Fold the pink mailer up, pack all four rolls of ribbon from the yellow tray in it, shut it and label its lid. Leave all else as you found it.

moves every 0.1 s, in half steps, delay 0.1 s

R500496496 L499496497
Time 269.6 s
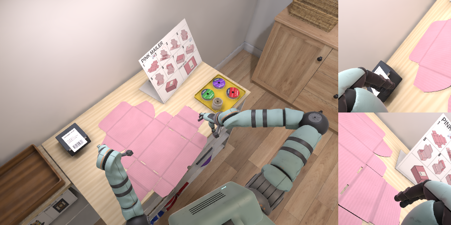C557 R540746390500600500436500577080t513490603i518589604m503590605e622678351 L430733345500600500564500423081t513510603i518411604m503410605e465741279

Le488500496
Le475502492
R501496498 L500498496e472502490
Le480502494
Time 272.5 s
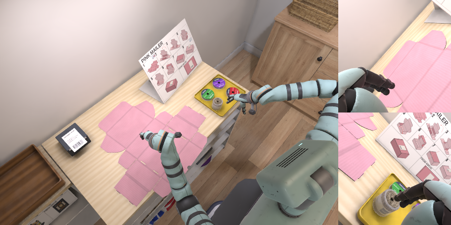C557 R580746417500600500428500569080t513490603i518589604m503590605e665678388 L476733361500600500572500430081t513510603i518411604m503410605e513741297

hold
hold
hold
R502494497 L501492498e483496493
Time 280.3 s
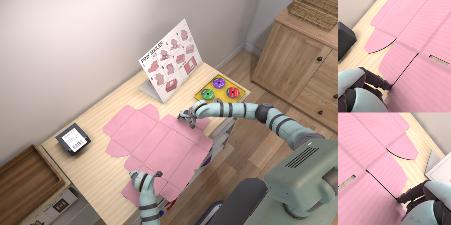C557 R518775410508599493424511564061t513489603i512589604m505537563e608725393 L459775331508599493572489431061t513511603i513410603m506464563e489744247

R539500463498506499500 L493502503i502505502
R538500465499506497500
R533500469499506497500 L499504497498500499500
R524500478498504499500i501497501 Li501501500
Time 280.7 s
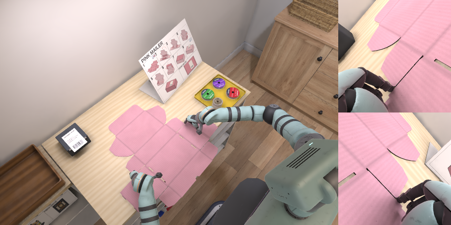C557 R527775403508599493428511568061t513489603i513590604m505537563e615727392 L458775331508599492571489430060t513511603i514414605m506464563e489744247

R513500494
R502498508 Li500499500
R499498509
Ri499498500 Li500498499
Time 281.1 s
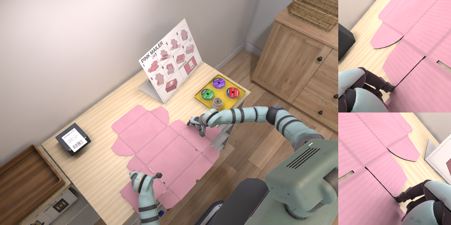C557 R528775402508599493428511569060t513489603i515588604m505537563e616727392 L458775331508599493571489430059t513511603i514414605m506464563e489744247

Ri498499500 Li499498499
Li499498499
R502500501i497500500 Li499497499
Li499496499
hold
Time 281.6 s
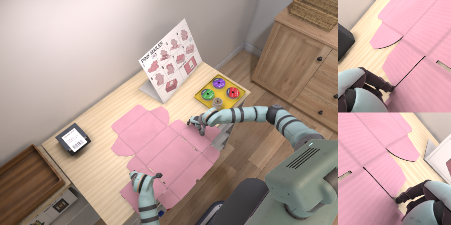C557 R529775402508599492428511569060t513489603i513588604m505537563e617726392 L458775331508599493571489430060t513511603i513413605m506464563e489744247

R500498500t500501501i499495502 L499500497i499496499
R499478502t500507501i500489497e496484509 L498480499
R500454500t500510499i500486493 L497456501498502499500i499497499
R506452470504496505500t500512494i501489489 L504450508501514498500i500499500
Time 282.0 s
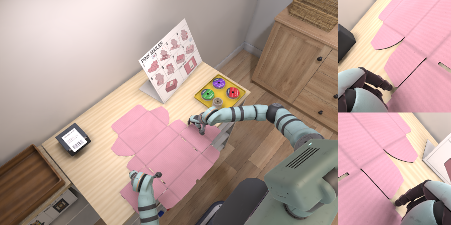C557 R528771403508599492429511569050t513494604i512576603m505537563e616724394 L458771331508599492570488430062t513511603i512409603m506464563e487743248

R514464430510490514500i500491488 L516460516503528499500i500501501
R517480406514484519500i500497494 L524476518503534499500
R517494399513482521500t497500492i500496496 L525490519503536499500
R517502396513482521500 L523496520504536501500
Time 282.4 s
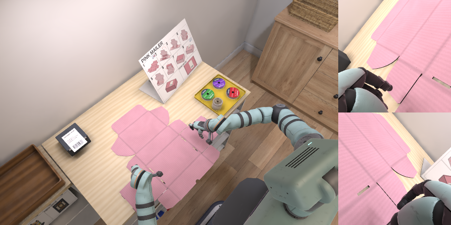C557 R531766385496600502421496561032t514508605i513569592m505537563e623728391 L462766335507599492551490415060t513511603i513412604m506464563e485740249

R514506396514484522500t499500487 L522498522504536501500
R515506395514484522500t499501493 L523498523504536501500
R515504395513482521500t500503495e517542461 L524498521503534499500
R515506395513482521500t500502499i500499500e511540459 L525498519503534499500
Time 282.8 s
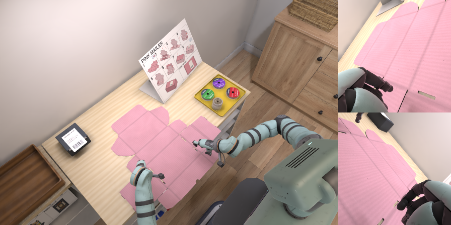C557 R533767362479597511416476549031t513508592i513567591m505537563e628738382 L467766341504600493526492404060t513511603i513413604m506464563e484739251

R511512397513484521500t500505500i500495499m500500498e507542454 L524498521504536501500
R497524404510488514500t500502499i500501500m500500499e488546449 L524496521504536501500
R480538412504494508500e469544446 L524496521506536499500
R478544439m500500501 L523500520504536498500
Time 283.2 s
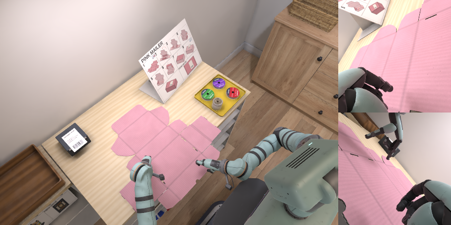C557 R532773341467593516416464540027t513512591i513567591m505537562e625749371 L472766346502600495498495400060t513511603i513413604m506464563e483738255

R487540469500498500500 L523498520503534499500
R494530487 L524496521504534501500
R498520496 L526496522504536501500
R491510506 L524498521504536501500
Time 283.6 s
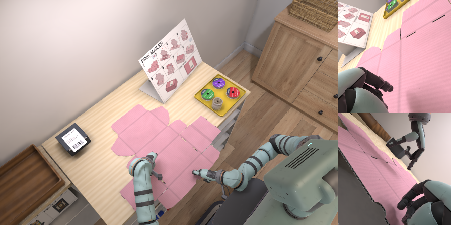C557 R530780337467593516416464539028t513511590i513568591m505537562e623751367 L477766351501600497471498404060t513511603i513413604m506464563e483736261

R484502516 L523498520504536501500
R479498520 L524508521503534499500
R478496522i500500501e481488518 L523520520502532501500
R487496513 L515536513502524501500
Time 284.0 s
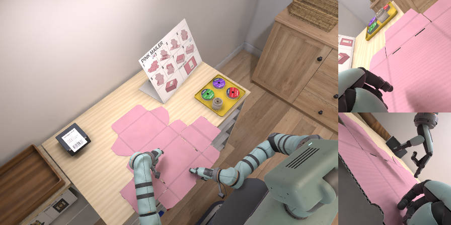C557 R525781341467593515415464539028t513511590i513568591m505537562e620749370 L482769355500600499447500415060t513511603i513413604m506464563e484734268

L508550503
L504544498
L504524498
R500498500 L501518496
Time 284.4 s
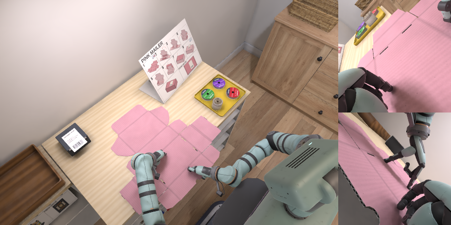C557 R525780341467593515416463539028t513511590i513568592m505537562e620749370 L483776356500600500443501418062t512512603i512412604m506464563e487736269

hold
Lt502498501i502498500
Lt502497501
hold
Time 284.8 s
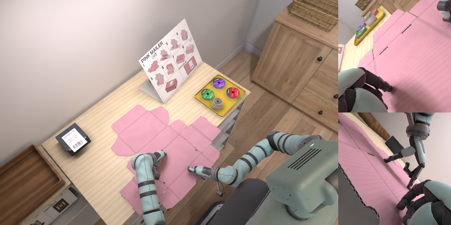C557 R525781342467593515416464539028t513511590i513568592m505537562e619749370 L483776356500600501443501418062t512512603i512412604m506464563e487736269

hold
Lt501497501i502498499
R499500502 Li502498500
Lt501496502
Li502499500
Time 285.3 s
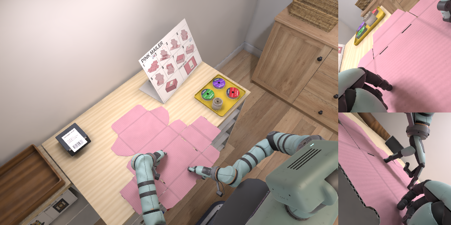C557 R525781342467593515416463539028t513511590i513568592m505537562e619749370 L483776356500600501443501418062t512512603i513411603m506464563e487736269

hold
Ri500500499 Lt502496501
R498492499
R495478497498502496500 Lt502495502
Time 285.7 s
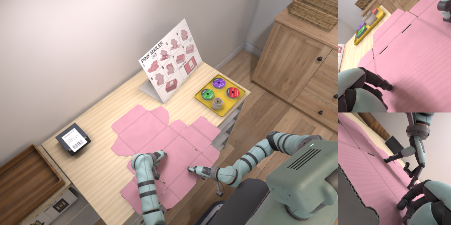C557 R525781342467593515416464539028t513511590i513568591m505537562e619749370 L483776356500600500443500418062t513512603i513410603m506464563e487736269

R492462497496502495500 Li502500500
R489446505496502492500e477498502
R483440515495504489500i500500501
R473442525495510489500 L501518498
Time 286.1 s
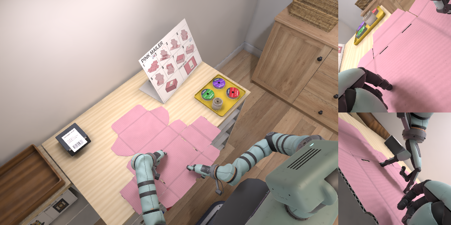C557 R523772342472595513415469542029t513510591i513568591m505537562e615749370 L483776356500600500443500418062t513512603i513410603m506464563e487736269

R467450535495516489500 Lt502494502i502501500
R462460542495520489500e448502484 Li501502501
R462472549496522492500t500502499e450498488 Li501503501
R465484556498524496500e462496492 Lt501493502i501505502
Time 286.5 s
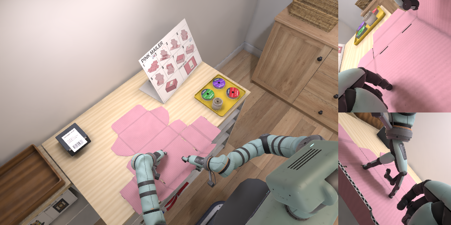C557 R516763350480597512418477553030t513510591i513568592m505537562e605749367 L483776356500600500443500418062t513512603i513411603m506464563e487736270

R470494559503522499500e476492500 Li501506502
R479506560505520503500e491490511 Li501508502
R484512557506518506500t498502499 Li501509502
R487514549506514506500t498502499 Li501510503
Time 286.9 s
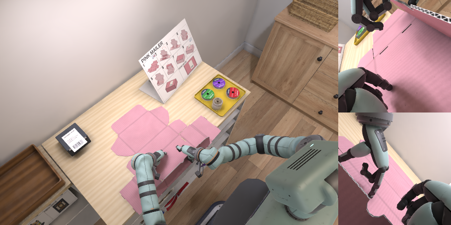C557 R511763362482597516428476565029t514510591i513568592m505537562e601748368 L483776356500600500443501418062t513512603i513411603m506464563e487736270

R491514535504508505500 Lt502492502i502512503
R496508517t498502499 Li502513503
Lt501491503i502514504
Rt498501499 Lt501490503i502514503
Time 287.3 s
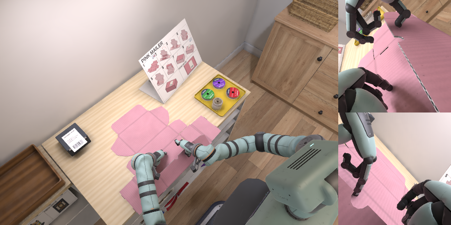C557 R509765368481596519432473568028t513512590i513568592m505537562e602747369 L483776357500600501443501418063t513513602i513412604m506464563e487736270

R499500502
Lt501489503
R504498498502498501500t498496502i499504503
R514490490506490506500t500489509i500510509
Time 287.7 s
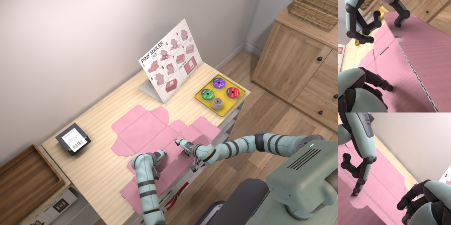C557 R509765368481596519432472568027t513512590i513568592m505537562e602747369 L483776357501600501443501418062t513512603i513412604m506464563e487736270

R528484480508482510500t499482513i500515513 Lt501488503
R541478472509476511500t498480510i500516509e553488533
R549476473509470511500t495486503 Li501514503
R556482482504466508500t499494500i500504499
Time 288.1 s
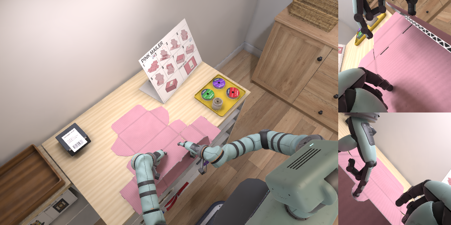C557 R516761363471593522426463556057t511492603i512587604m505537562e613745376 L483776357501600501443501418062t513512603i513412604m506464563e487736270

R557490495501466506500t502500500
R555498511501464503500t504500501
R552504523501464503500 Lt500489502
R547508534501464506500e581412552 Lt500490502
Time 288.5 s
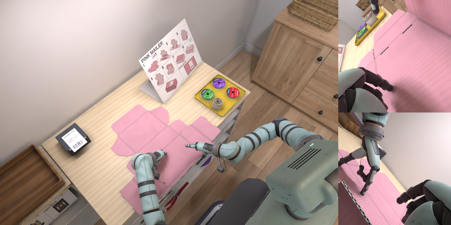C557 R528760364462591516415459534061t512489603i512588603m505537562e631732387 L483776357501600501443501418062t513512603i513412604m506464563e487736269

R541510540500464507500 Lt500491502
R534512547499466504500
R517510550499474504500 Lt500493501
R487506549499490502500
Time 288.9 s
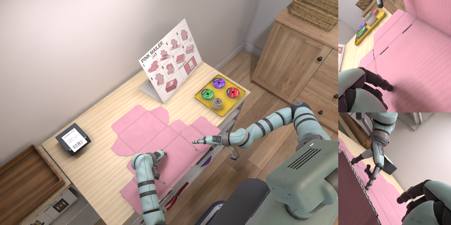C557 R536762373455589506412455512061t513489603i512589603m505537562e643716394 L483776357500600501443501418062t513512603i513412604m506464563e487736269

R459502543500506500500t499501500
R446500534500514500500 Lt500494501
R438498521500516500500
R436494503500518500500e436530498 Lt500493501
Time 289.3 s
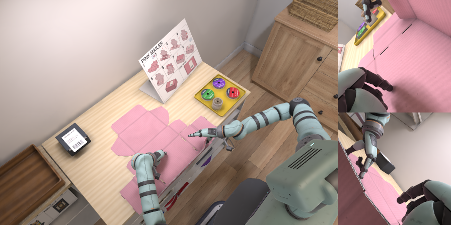C557 R527763382455589508413454516062t513488603i512589603m505537562e634719395 L483776357500600501443501418062t513512602i513412604m506464563e487736270

R438492485500518500500t499502501
R446490466500518500500
R461490450502520501500
R479492438502518501500t501502500
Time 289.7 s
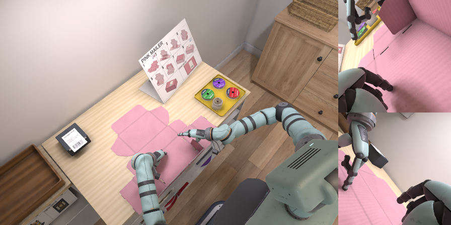C557 R514762378456589514416454528061t512489603i512589603m505537562e621729391 L483776357500600501443501418062t513512602i513412604m506464563e487736269

R495494439500516500500
R506498448500514500500e483540464 Lt499493501
R508502462500510500500
R505502482t502499499 Li501514503
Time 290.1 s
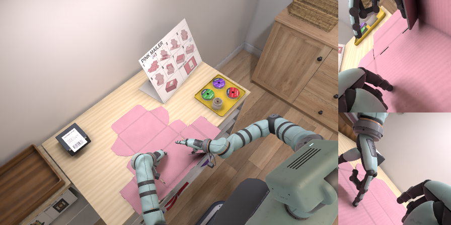C557 R514761366458589519419454537058t511492603i512589603m505537562e617738383 L483776357500600501443501418062t513512602i513412604m506464563e487736270

Rt503500500
hold
Rt503501501
Rt502502501
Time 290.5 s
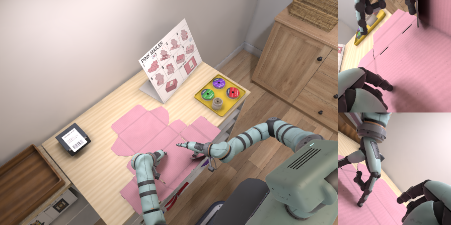C557 R514761365458589519420454538058t513492603i512589603m505537562e617738383 L483776357500600501443501418062t513512602i513412604m506464563e487736270

Rt502502500
Rt501503501i500498501
R496490517501496498500t500505499i500489498
R492476538499490497500t499511494i500482489
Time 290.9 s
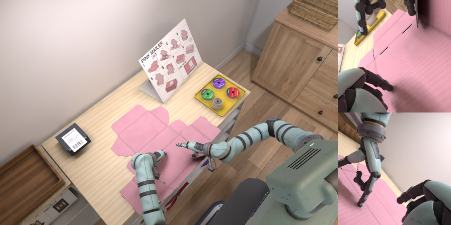C557 R514760366458589519419454537052t514496604i512585604m505537562e617737384 L483776357500600500443501418061t513512602i513412604m506464563e487736270

R491454549497484493500t499514487i501484487
R492430552497478491500t499511488i500491490
R494444556497474491500t499504493i500497496
R498478564498470489500t499502496
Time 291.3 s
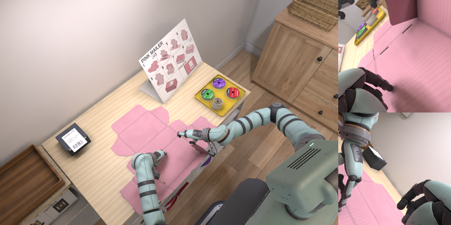C557 R512750377461592511412460524030t513510592i513568592m505537562e618720396 L483776357500600501443501418062t513512602i513412604m506464563e487736270

R498510571499466487500t500501500i501497499
R496536577498466489500t500499500i500499500e497414529
R497536565498474492500t500501499
R497522544501484496500i500501500
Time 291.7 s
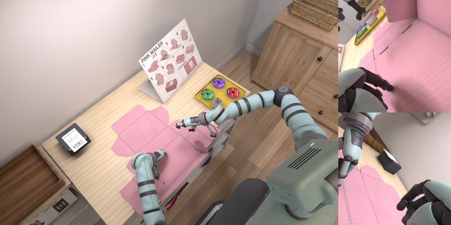C557 R512755392467594502406467503029t513510592i513567591m505537562e618702403 L483776357500600501443501418061t513512602i513412604m506464563e487736269

R498516528499488497500t500501499i500501500
R500516522498490496500
R497514522501490496500
R493520507498486496500
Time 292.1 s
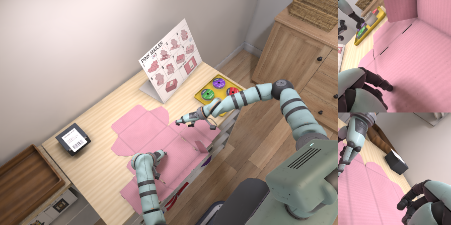C557 R512759398469595499405469495028t513511591i513568591m505537562e613693404 L483776357500600501443501418061t513512602i513412604m506464563e487736269

R494520516498488496500e413400493
R498520549503490495500e386396476
R499526567504484493500e391436465
R497536558501478491500e418504471
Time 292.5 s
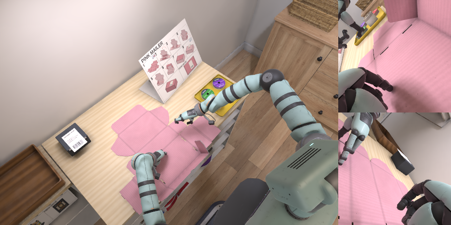C557 R511764406471596496406471484028t513511591i513568591m505537562e592675400 L483776357500600501443501418061t513512602i513412604m506464563e487736269

R491560542499482490500e450560481
R487572527500490493500e468586486
R491556513e485568490 Lt499493502
R497528501e498536496
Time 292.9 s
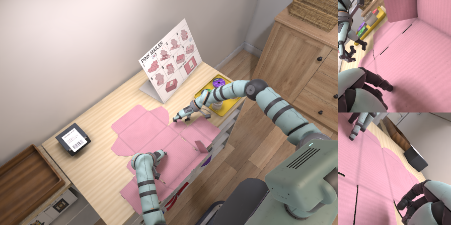C557 R509777413477597493406476475028t513511591i513568591m505537562e584689397 L483776357501600501443501418061t513512602i513413604m506464563e487736269

R496512492e503516499
R492504490e500510500
R489504488e498510499
R488502489
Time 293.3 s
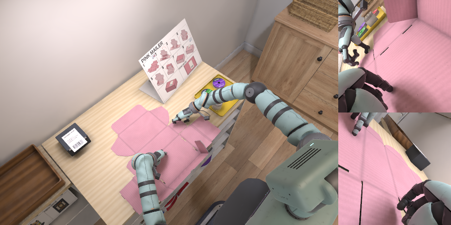C557 R508777412477597494406476475029t512510591i513568591m505537562e584690397 L483776357501600501443501418061t512512602i513413604m506464563e487736269

R492494490 Lt499493501
R492482490499500502500t502501500
R487460487t503502499
R480444479 Lt499493501
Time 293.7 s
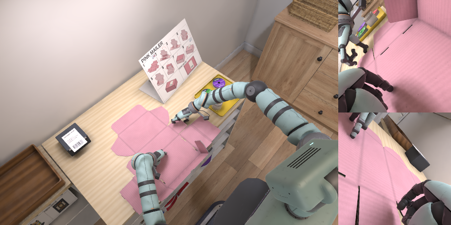C557 R507773411476597494406476475031t511509591i513568591m505537562e585686397 L483776357501600501443501418060t513511602i513414604m506464563e487736269

R471444468t504504498
R460450459
R451466451t505504499
R447486446t505503499
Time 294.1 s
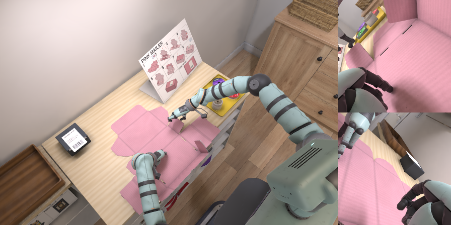C557 R500761404476597494406476475027t512512590i513568591m505537562e582676396 L483776357500600501444501417060t512511602i512414604m506464563e487736269

R447508446 Lt500494501
R450526449t503498500 Li503512503
R454540454t502495501
R461542462t500496501 Lt500495501
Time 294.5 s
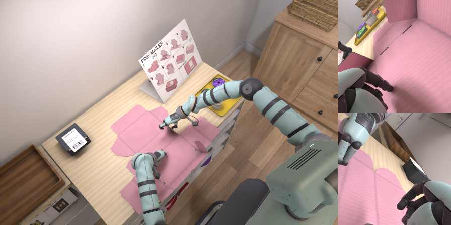C557 R489765393477597494406476475026t516514590i513568591m505537562e574681391 L483776357500600500444501417060t513510602i513413604m506464563e487736270

R472538469t499497501
R485532480t498497500
R492518490t498498500
Rt498499500
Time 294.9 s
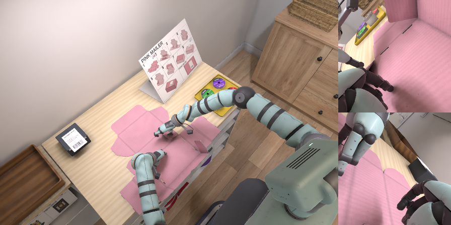C557 R485772389476597494406476475029t515510591i513568591m505537562e570688388 L483776357500600501444501417060t513510602i513413605m506464563e487736269

Rt498499500
R501500498
Rt499500500
hold
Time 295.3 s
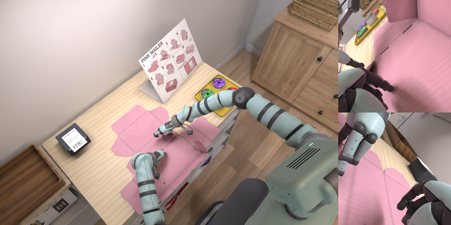C557 R485772389476597494406475475029t513510591i513568591m505537562e571688388 L483776357500600501444501417059t513510602i513413605m506464563e487736269

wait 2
R509476511
R522450522t500501500
R541436532499500502500
R559434537 Li501513503
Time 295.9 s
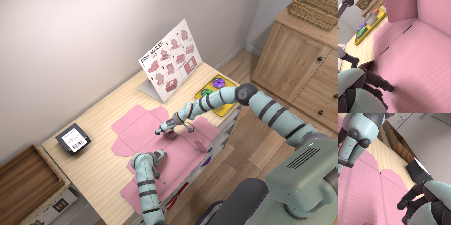C557 R489765392476597494406475475029t512511591i513568591m505537562e576680393 L483776357500600501444501417059t513510602i513414605m506464563e487736269

R579448536498500503500
R594468532497500505500
R601492522497498508500
R604512510496498507500 Li501512502
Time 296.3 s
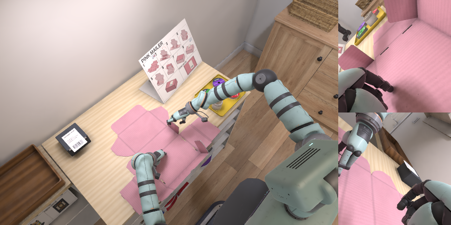C557 R507755399472596493407471476028t513511591i513568591m505537562e598674402 L483776357500600501443501417059t513510602i513414605m506464563e487736269

R606522504496500507500
R605526501498500506500
R604526503498498506500
R605526501496498507500e582512497
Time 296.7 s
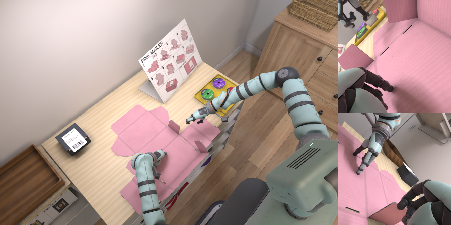C557 R530760400467594492409466476028t513511591i513568591m505537562e621679405 L483776357500600501443501418060t513511602i513414604m506464563e487736269

R604526500496500507500e580508491
R601528500497500505500 Li502512503
R589542500497498505500
R573556499497498505500
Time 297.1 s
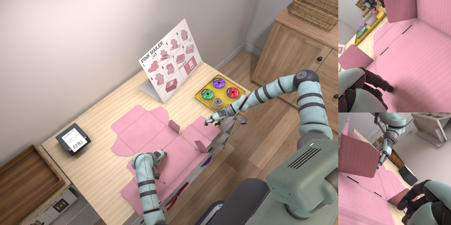C557 R553767401462592490411461477028t513511591i513568591m505537562e637682403 L483776357500600501443501418060t512511602i513414604m506464563e487736269

R540564498
R506560494500500500500
R485534490 Lt500495501
R476506486
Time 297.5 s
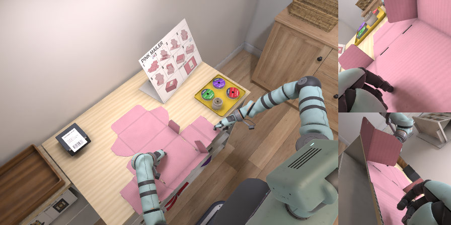C557 R560780400460591489412458477028t513511591i513568591m505537562e637691403 L483776357500600501444501417059t513511602i513414605m506464563e487736269

R472492484
R472482484
R481468489
R490452493
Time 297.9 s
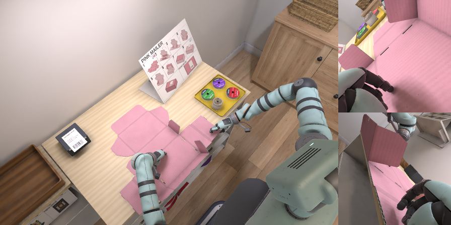C557 R554778397460591489412459477028t513511591i513568591m505537562e636690403 L483776357500600501444501417060t513511602i513414605m506464563e487736269

R489434491
R482420483
R475416473
R467420466
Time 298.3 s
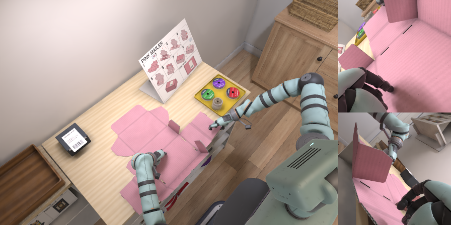C557 R552762394460591489412459477028t513511591i513568591m505537562e640680402 L483776357501600501444501417060t513511602i513414605m506464563e487736269

R459428460
R454434454
R448442448t501500499
R443452445
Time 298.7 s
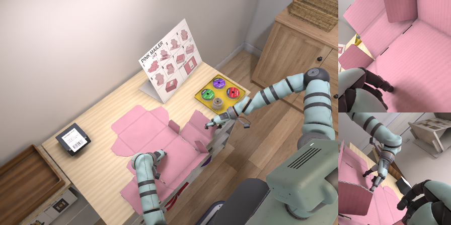C557 R543747385460591489412459477029t513511591i513568591m505537562e638676402 L483776357500600501444501417059t513511602i513414605m506464563e487736269

R441462441
R439470440
R436480438
R436492438 Lt501495501
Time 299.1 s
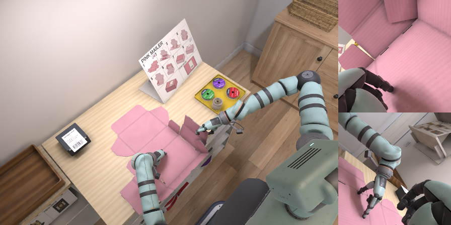C557 R530740372461591489412459477028t513511590i513568591m505537563e630686404 L483776357500600501444501417059t513511602i513414605m506464563e487736270

R445502446
R460506459
R477504477
R493500493
